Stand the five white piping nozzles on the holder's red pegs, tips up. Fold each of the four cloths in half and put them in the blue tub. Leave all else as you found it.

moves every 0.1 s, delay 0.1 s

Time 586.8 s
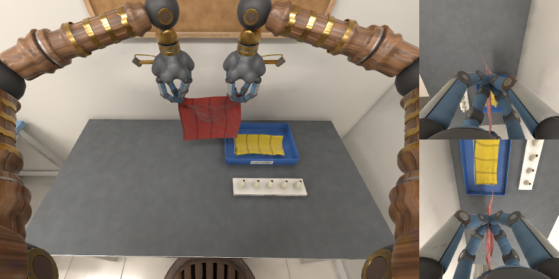C552 R528608385500600507429505429002t500489677i511501676m501510677r489497677e620555336 L472608385500600507430495571000t500510682i511501676m501493682r489502676e379558336 E500552

hold
hold
hold
hold
hold
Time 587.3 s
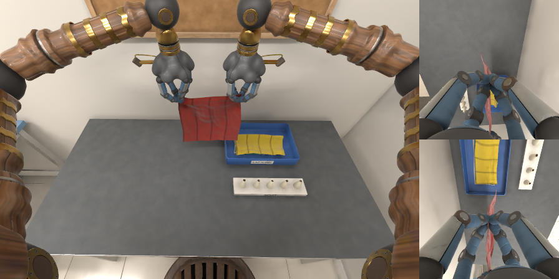C552 R528608386501600507429506430002t500489677i511501676m501510677r489497677e621555337 L472608386500600507430495571000t500510682i511501676m501493682r489502676e380558337 E500552

hold
hold
hold
hold
hold
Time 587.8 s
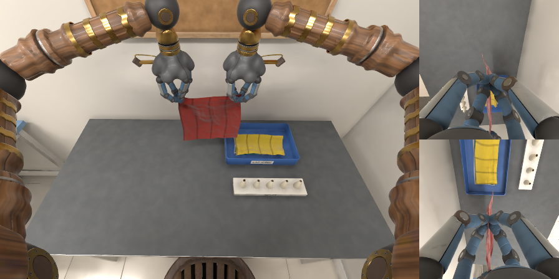C552 R528608385500600507429506430002t500489677i511501676m501510677r489497677e621555337 L472608386500600507430495571000t500510682i511501676m501493682r489502676e380558337 E500552

hold
hold
hold
R502499498 L502499499
R505499498 L505499499
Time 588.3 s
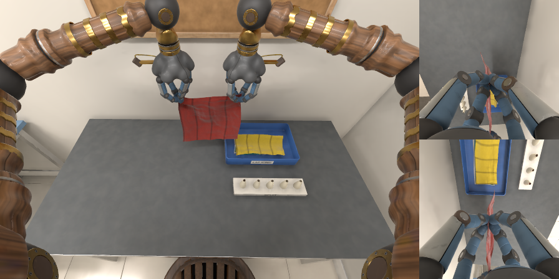C552 R528608385501600507429506430002t500489677i511501676m501510677r489497677e621555336 L472608386500600507429495571000t500510682i511501676m501493682r489502676e380558337 E500552

R509500498499500500500 L509500499499500500500
R512500498498501500500 L512500499
R516500498 L516500499498501500500
R519499497498501500500 L519500499
R523500497 L523500499498501500500
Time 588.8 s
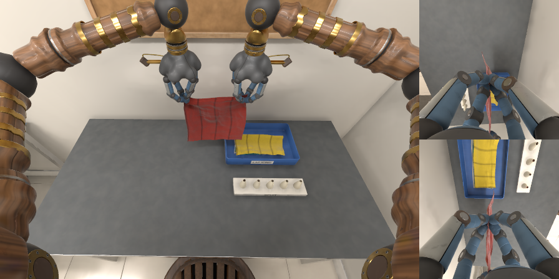C552 R534609385501600505429504430002t500489677i511501676m501510677r489497677e625556334 L479609386501600505430497571000t500510682i511501676m501493682r489502676e384558340 E500552

R526501497498501500500e516503488 L526500499498501500500e525497513
R530502496497501500500e517502487 L530501499498501500500
R533502496497501500500e520493483 L533502499
R534503497e520485481 L534503499499501500500
R534502497499500500500e521491480 L534503499
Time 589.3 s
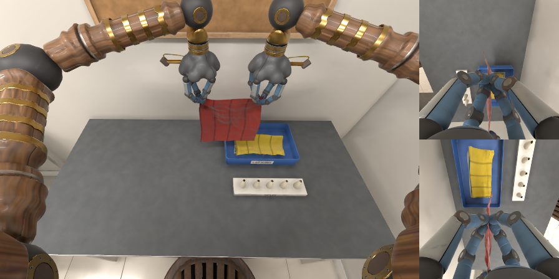C552 R550610383500600501427501431002t500489677i511501676m501510676r489497677e634556326 L494610386500600501431499573000t500510682i511501676m501493682r489502676e397557346 E500552

R534502497e520501481 L534503498499500500500
R535504497e518507482 L534504498
R536505497e518508481 L536505498
R536505498e517507481 L537505498
R536506498e515506482 L536506497
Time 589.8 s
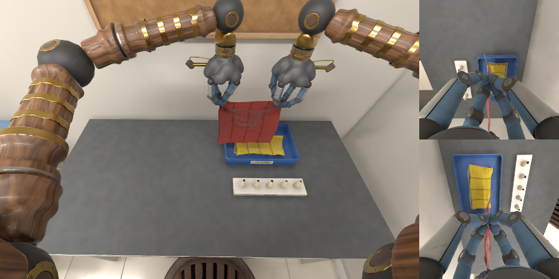C552 R570613383500600500428500431002t500489677i511501676m501510676r489497677e646556314 L514613386500600499431500573000t500510682i511501676m501493682r489502676e415558352 E500552

R535507498e514507482 L534508497
R532508499e511507485 L531509499
R528511500500501499500e508508489 L528510500
R523515502e506511492 L523515501
R518520502e505512493 L518521502
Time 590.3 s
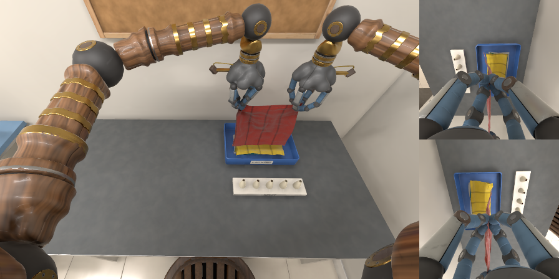C552 R587619383500600500427500432002t500489677i511501676m501510676r489497677e653559304 L532618386499600499432500573000t500510682i511501676m501493682r489502676e432559355 E500552

R514527503e503515496 L513527503
R509531504e500519499 L509531504e509512501
R504531508e496520505 L503532509e508518500
R499530513e493517510 L500530514
R497528517 L498528516
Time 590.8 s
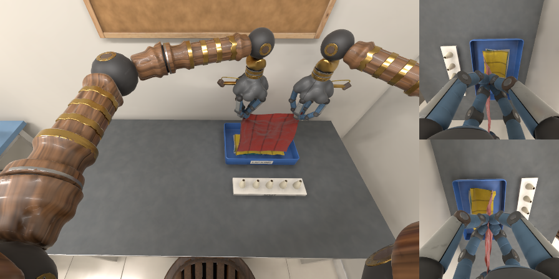C552 R593634387500600500427500432002t500489677i511501676m501510676r489497677e655567302 L538634390500600499432500573000t500510682i511501676m501493682r489502676e439566355 E500552

R499523519 L498523519
R500520519 L499521520
R500518519 L500519520
R500517520 L500517518
R499516519e486515515 L499516518
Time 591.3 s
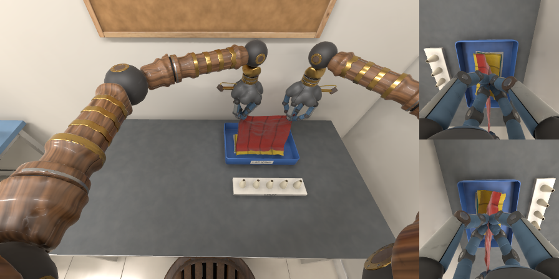C552 R593646398500600499427500432002t500489677i511501676m501510676r489497677e650574308 L538646400500600499432500573000t500510682i511501676m501493682r489502676e444574354 E500552

R499515517e487515513 L499515518
R499514515 L499514516
R499513514 L499513513
R500511513 L499512512
R499510512 L499511512
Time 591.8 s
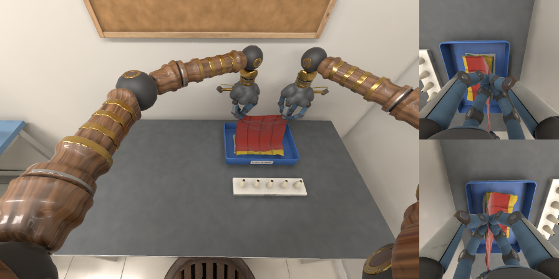C552 R594655407500600500427500432002t500489677i511501676m501510676r489497677e644580314 L538655410500600499431500573000t500510682i511501676m501493682r489502676e450578353 E500552

R499510511 L499510511e516502498
R500508510 L499508510
R499507509 L500506508
R499506507 L499506506
R499505506 L498505506
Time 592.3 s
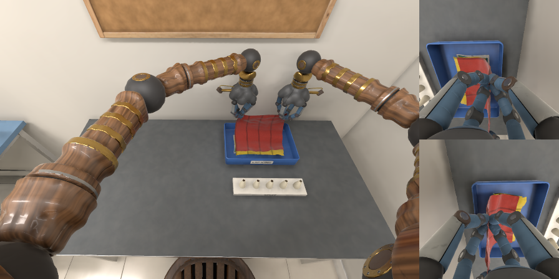C552 R594661413500600500427500432002t500489677i511501676m501510676r489497677e639583318 L538661416500600500432500573000t500510682i511501676m501493682r489502676e455579352 E500552

R499503505 L499504505
R499503504 L500504503
R499502502 L499503502
R499501501 L498501501
hold
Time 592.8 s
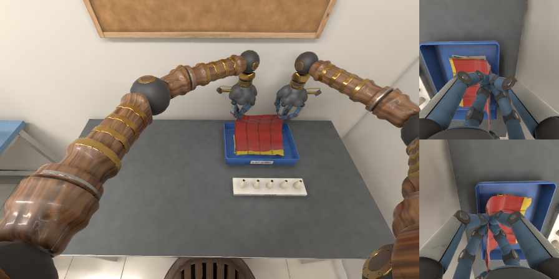C552 R594663416500600500427500432002t500489677i511501676m501510676r489497677e637584320 L538663419500600500431500573000t500510682i511501676m501493682r489502676e458581351 E500552

L499499499
hold
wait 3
L498498498
R498498499 L497498498
hold
